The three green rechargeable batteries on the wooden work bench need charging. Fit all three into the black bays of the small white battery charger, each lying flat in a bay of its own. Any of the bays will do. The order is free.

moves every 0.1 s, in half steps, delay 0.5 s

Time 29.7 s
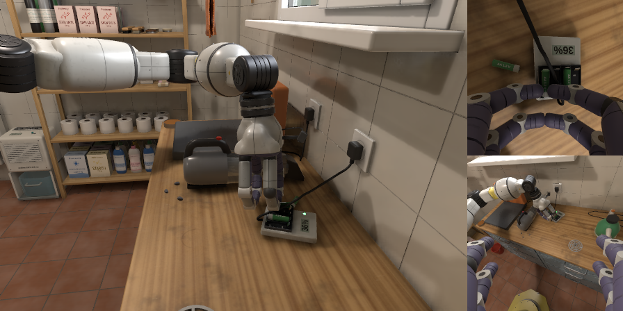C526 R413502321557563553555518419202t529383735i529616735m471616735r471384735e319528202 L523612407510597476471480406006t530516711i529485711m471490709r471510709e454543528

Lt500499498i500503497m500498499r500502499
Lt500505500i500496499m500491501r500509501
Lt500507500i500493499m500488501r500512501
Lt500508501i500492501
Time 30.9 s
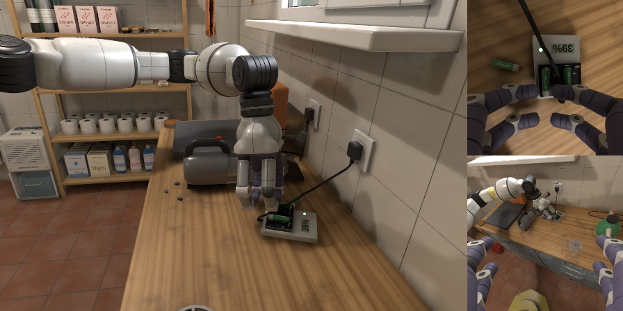C526 R413502320557563553555518419202t529383735i529616735m471616735r471384735e319528202 L522612407510597476471480406020t530523710i529477711m471477710r471523710e454543528

L512470477501494502500t500499500e520492473
L518490465500492503500t500498500e525500464
L519502461500492503500
L514508470500494500500
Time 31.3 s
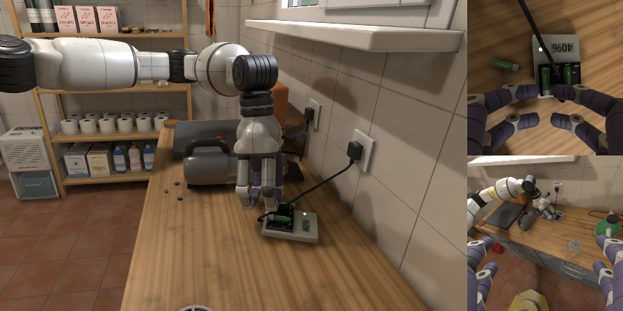C526 R414502320557563553555518419202t529383735i529616735m471616735r471384735e319528202 L522611407510597476471480406022t530524710i529477711m471477710r471523710e454543528

L508512485
L503514497499498498500
L498512501
L498510501
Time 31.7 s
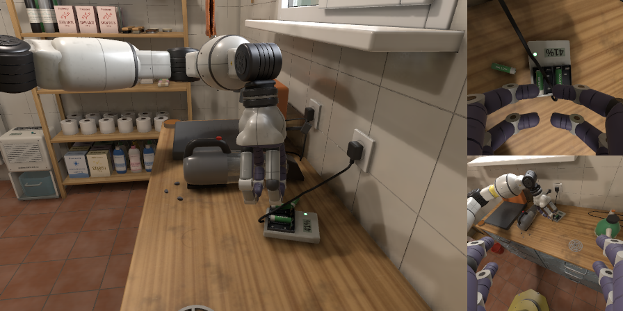C526 R414502320557563553555518419202t529383735i529616735m471616735r471384735e319528202 L525606402510597476475479405021t530523711i529477711m471477710r471523710e458543522

L499512498
L500516500i500499501
L500518500
L498518501
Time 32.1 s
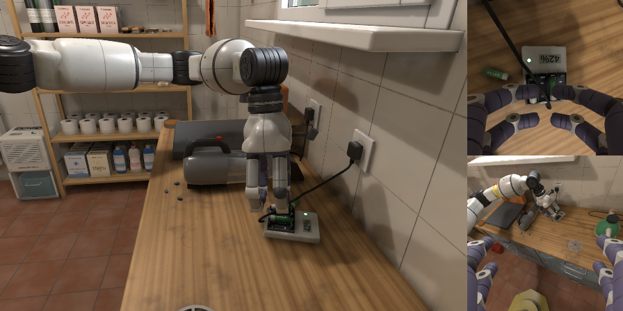C526 R413502321557563553555518419202t529383735i529616735m471616735r471384735e319528202 L526608399510597477477479405020t530523711i529478710m471477710r471523710e459544520

L500518503i500496504
L500520503i500495505
L501520504i500493506
L501520502i500491507
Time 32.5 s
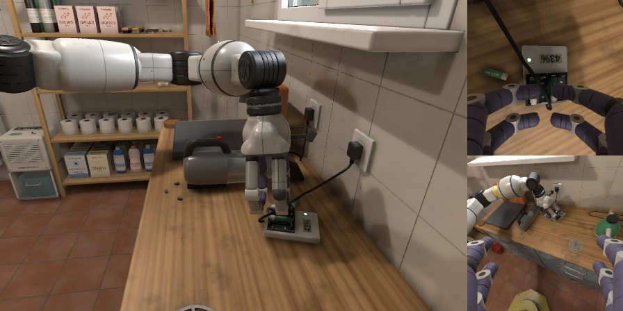C526 R413502320557563553555518419202t529383735i529616735m471616735r471384735e319528202 L526609399511597476477479405018t530523711i529480708m471477710r471523710e459544521

L500520500i500490508
L499520496i500488509
Li500487510
L499520496i500486511
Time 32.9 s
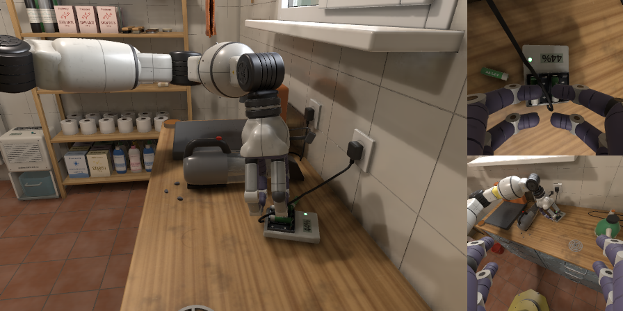C526 R413502320557563553555518419202t529383735i529616735m471616735r471384735e319528202 L526610400512596476477480405015t530523711i529483706m471477710r471523710e459544521

L499520496i500486511
Li500485511
Li500485511
Li500484511
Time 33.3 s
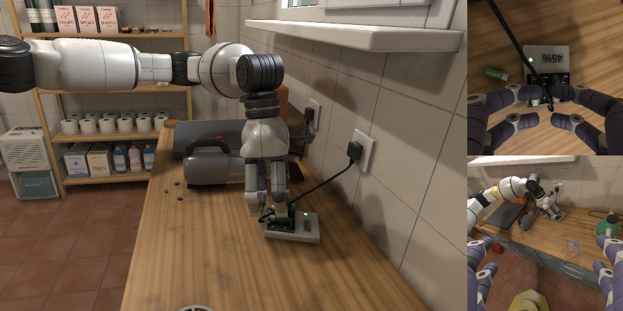C526 R413502321557563553555518419202t529383735i529616735m471616735r471384735e319528202 L526610399512596477477480405015t530523711i529482706m471477710r471523710e459544521

L501524502i500484511
L501524504i500486510
L501526507
L502528509i500485510
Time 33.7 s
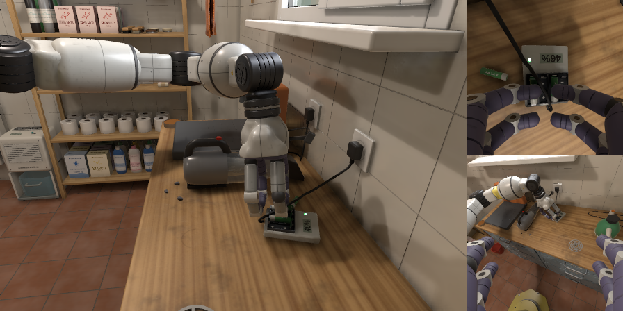C526 R413502320557563553555518419202t529383735i529616735m471616735r471384735e319528202 L526610399513596477477480405017t530523711i529480708m471477710r471523710e459544521

hold
L501528502
L500528500i500482510
L500528497i500481511
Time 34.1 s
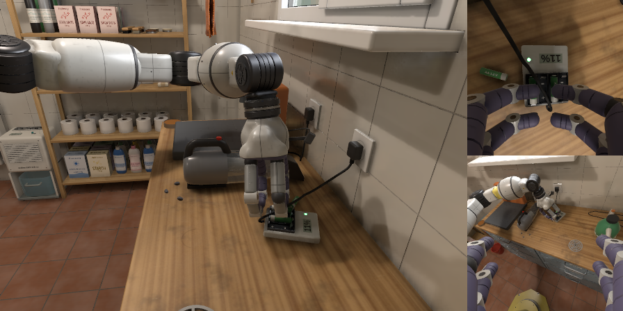C526 R413502320557563553555518419202t529383735i529616735m471616735r471384735e319528202 L526610399513596477477480405018t530523711i529479710m471477710r471523710e459544521

L499528496
Li500480511
hold
Li500481511
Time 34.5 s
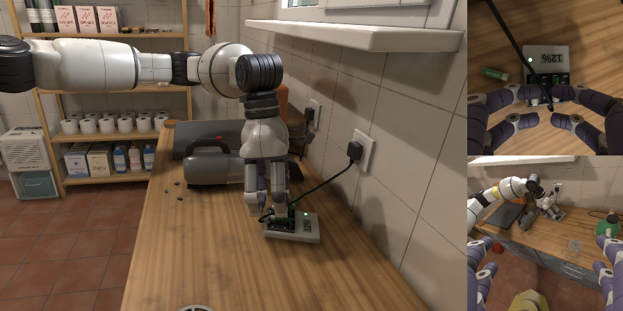C526 R413502320557563553555518419202t529383735i529616735m471616735r471384735e319528202 L526610400513596477477480405017t530523711i529480710m471477710r471523710e459544521

hold
L501522502i500481511
L501508502
L501498504
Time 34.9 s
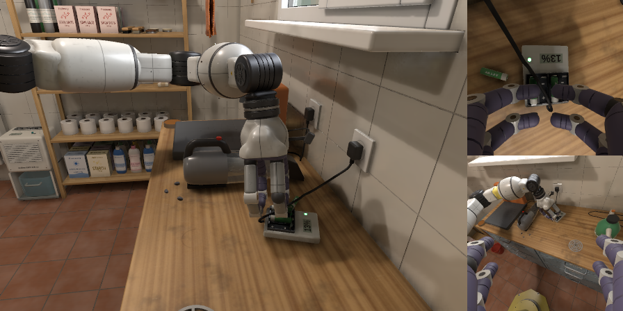C526 R413502320557563553555518419202t529383735i529616735m471616735r471384735e319528202 L526610399513596477477480405019t530523711i529478710m471477710r471523710e459544521

L499494508
L496494511i500488506
L495494507i500493503
L496484508500494503500i500508495
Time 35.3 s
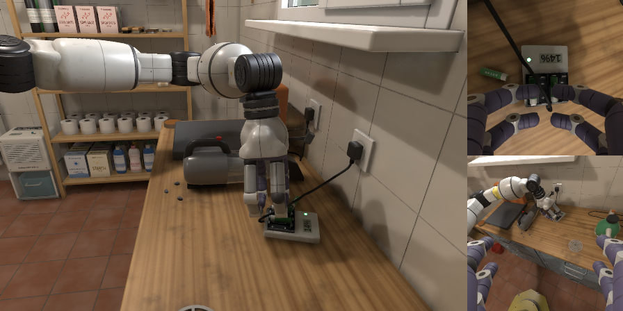C526 R413502320557563553555518419202t529383735i529616735m471616735r471384735e319528202 L526610399513596477477480405020t530523711i529477711m471477710r471523710e459544521

L497470515502482506500i500514492
L503464532506462508500i500514492
L514468548509438511500
L524476560510418510500
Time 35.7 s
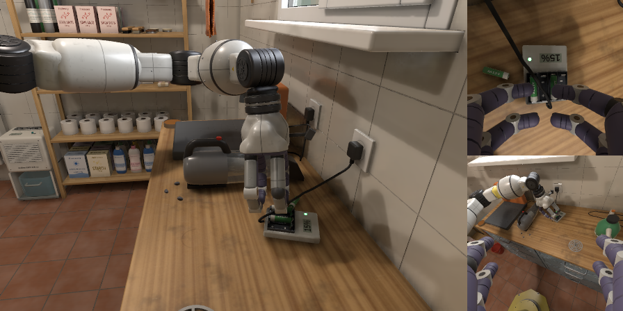C526 R413502321557563553555518419202t529383735i529616735m471616735r471384735e319528202 L525608400511597477477480405036t530523711i529462720m471477710r471523710e459544522

L535484570512402508500e506484492
L537496570512398505500
L542506566511396501500
L543516561512398495500
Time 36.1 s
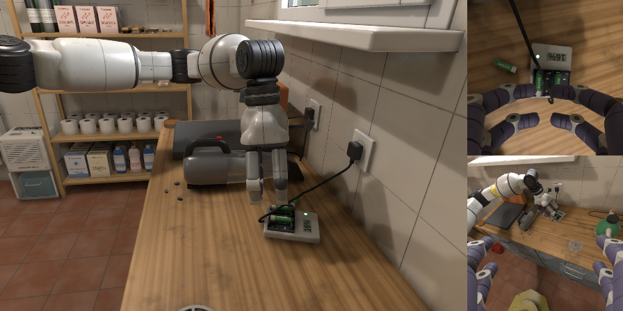C526 R413502320557563553555518419202t529383735i529616735m471616735r471384735e319528202 L525602405511597481496481402022t530523711i529475712m471477710r471523710e459542522

L546524553512406493500
L543528537511424491500
L539530522508448491500
L530526509505472493500
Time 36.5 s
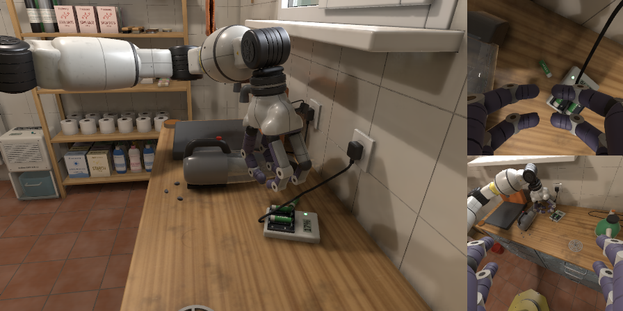C526 R413502320557563553555518419202t529383735i529616735m471616735r471384735e319528202 L532600419514599496561488421020t530523711i529477711m471477710r471523710e459540521

L521518503503488495500
L513510500
L504506499
hold
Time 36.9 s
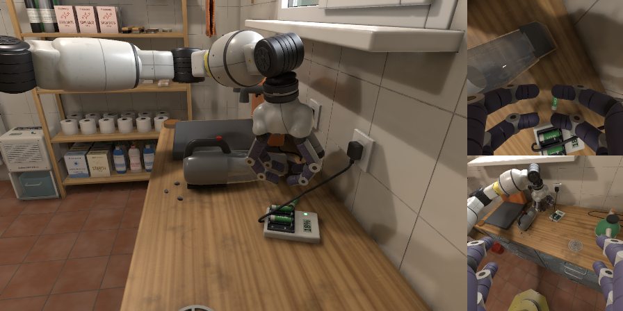C526 R414502320557563553555518419202t529383735i529616735m471616735r471384735e319528202 L541604429515598511595488471020t530523711i529477711m471477710r471523710e462542516

hold
hold
L502508499
L506516498
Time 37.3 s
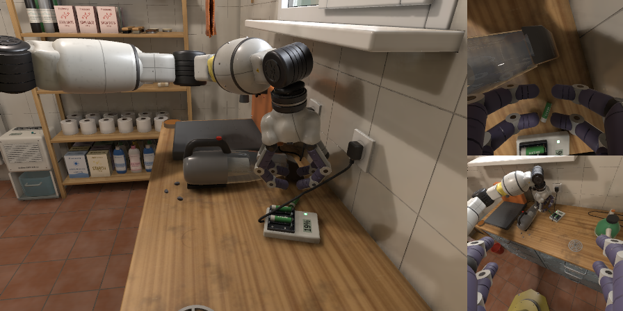C526 R413502320557563553555518419202t529383735i529616735m471616735r471384735e319528202 L545608430517598514597487479020t530523711i529477711m471477710r471523710e463543514

L509526495
L511530494
L509532495
L506530498
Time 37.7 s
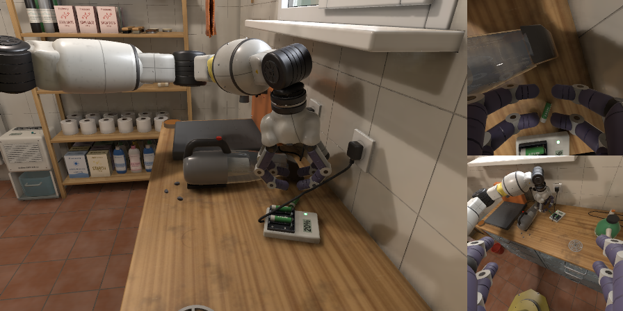C526 R413502320557563553555518419202t529383735i529616735m471616735r471384735e319528202 L545608430517598514597486479020t530523711i529477711m471477710r471523710e463543514

L502526499
L500520500
L500510500
hold
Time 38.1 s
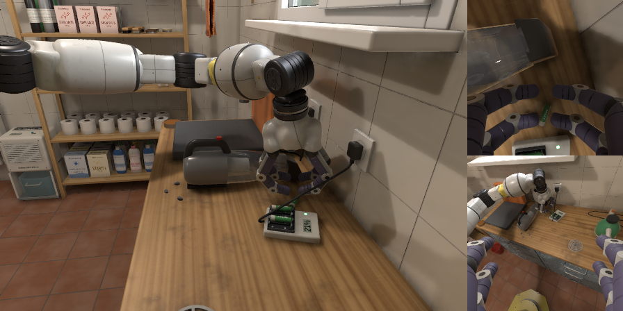C526 R413502320557563553555518419202t529383735i529616735m471616735r471384735e319528202 L547613429517598514597486478020t530523711i529477711m471477710r471523710e464545512

Lm500500501
L500502500
Lt500496500i500505500m500504501r500495500
L500500500t500495500
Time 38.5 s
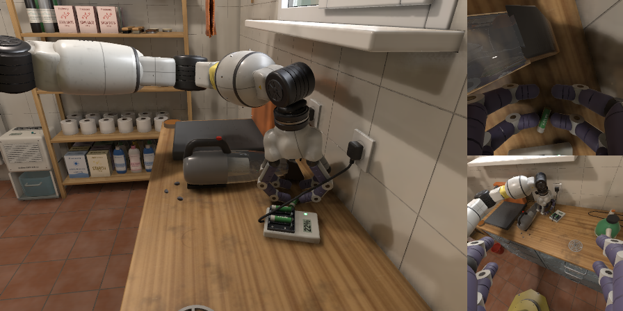C526 R413502320557563553555518419202t529383735i529616735m471616735r471384735e319528202 L547618429517598514597486479020t530523711i529477711m471478710r471523710e464546512

L500498500t500495500i500505500m500504501
Lt500496500i500505500m500505500r500495500
L500498500t500497500i500505500m500505500r500495500
Lt500496500i500505500m500505500r500495500
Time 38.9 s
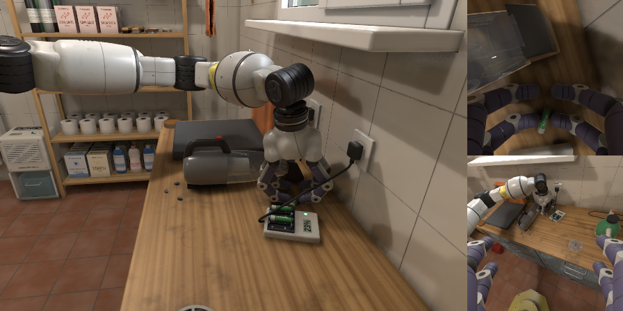C526 R413502320557563553555518419202t529383735i529616735m471616735r471384735e319528202 L547618429517598514597486478020t530523711i529477711m471478710r471523710e464546512

Lt500496500i500505500m500500499r500501500
Lt500496500i500505500m500500499r500501499
Lt500496500
Lt500500499i500502499m500503499r500496499
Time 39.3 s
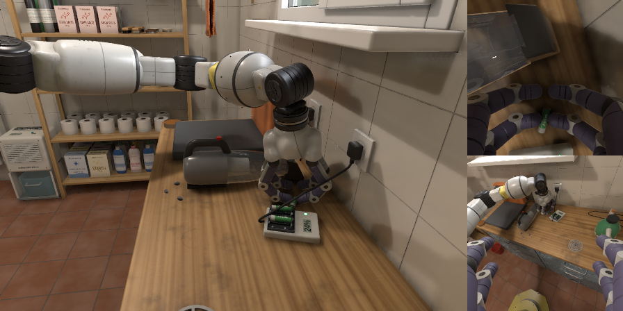C526 R413502320557563553555518419202t529383735i529616735m471616735r471384735e319528202 L547618429517598514597486478007t530516711i529484711m471483711r471517711e464546512

Li500502498m500504499r500495499
Lt500499499i500503498m500505499r500494499
Lt500498499r500495498
hold
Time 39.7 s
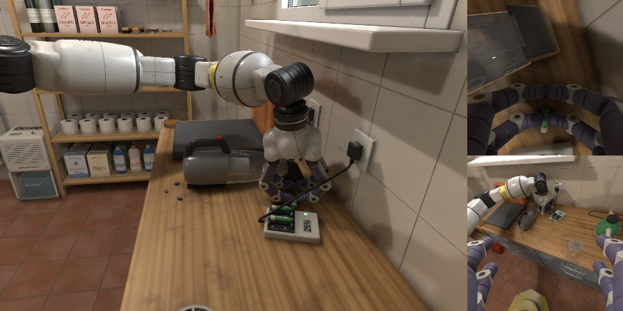C526 R413502320557563553555518419202t529383735i529616735m471616735r471384735e319528202 L547618429517598514597486478000t530512711i529489711m471484711r471517711e464546512

L500500500
L500496500
L498492501
L491482502
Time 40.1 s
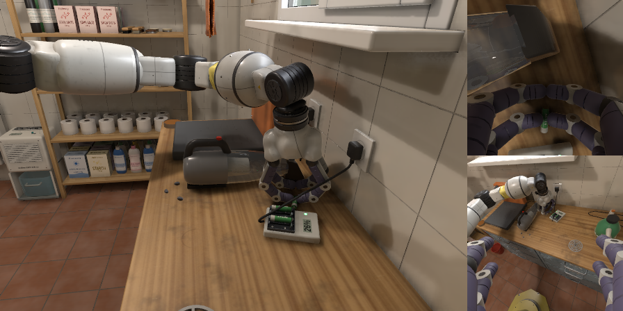C526 R413502320557563553555518419202t529383735i529616735m471616735r471384735e319528202 L547617429517598514597486478000t530512711i529490710m471484711r471516712e464546512

L480470504501502502500
L466450497503512500500
L456434487506526498500
L452424464513548497500e505470496
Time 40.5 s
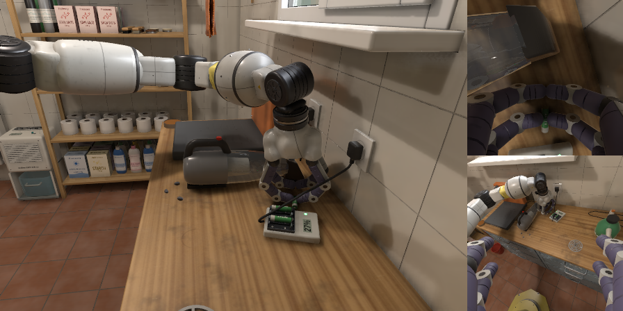C526 R413502320557563553555518419202t529383735i529616735m471616735r471384735e319528202 L547617429517598514597486478000t530512710i529490710m471485711r471516712e464546513

L456424440520570496500e513476479
L468440415527586495500e528484449
L482462403535592495500e533492434
L497484393539594497500e539492416
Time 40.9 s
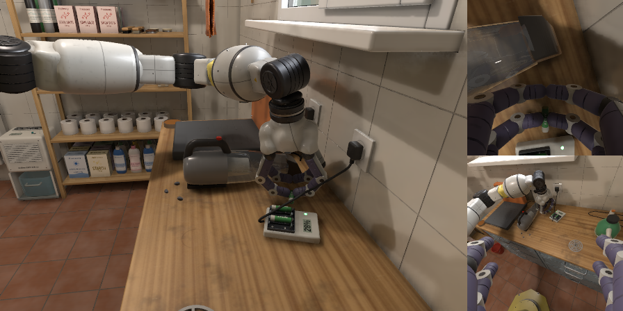C526 R414502321557563553555518419202t529383735i529616735m471616735r471384735e319528202 L542610429518597514595486473000t530512710i529490710m471485711r471516712e462543515

L502500389541592497500e536494415
L501512395540582495500e532496414
L499514405537574495500
L497514430527554495500
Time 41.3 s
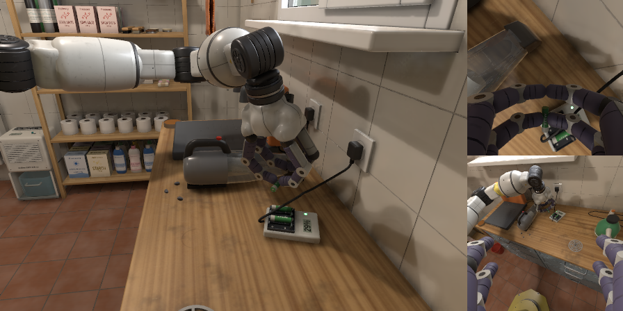C526 R413502320557563553555518419202t529383735i529616735m471616735r471384735e319528202 L535596416531594516569490428000t530512710i529490710m471485711r471516712e466539508

L499514454517536496500
L500510482506516498500
L501506494
hold
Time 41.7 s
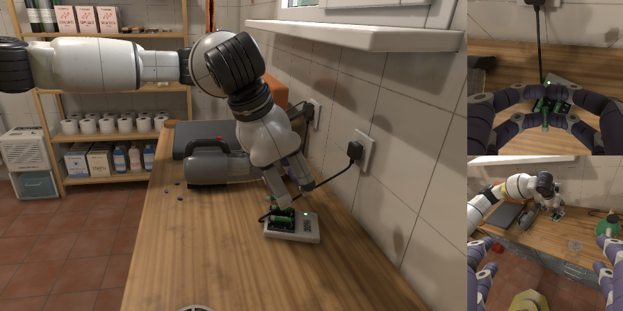C526 R414502320557563553555518419202t529383735i529616735m471616735r471384735e319527202 L536595395544588519512515402000t530512710i529490710m471485711r471516712e473538490

hold
Lt500499499i500502499
L500502500
L504508499
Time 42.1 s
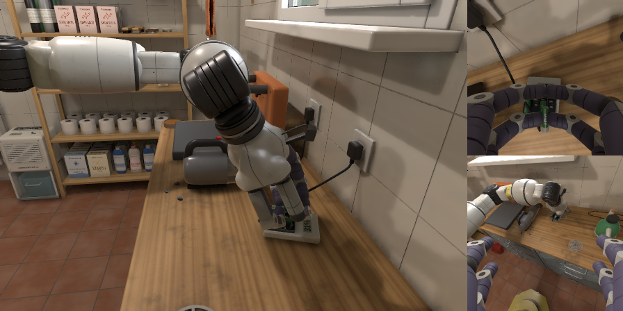C526 R414502320557563553555518419202t529383735i529616735m471616735r471384735e319528202 L536598386550584520491528404000t530512710i529490710m471485711r471516712e475538486

L512514498500502500500
L517518496501504502500
L517520496501504502500
L510522497
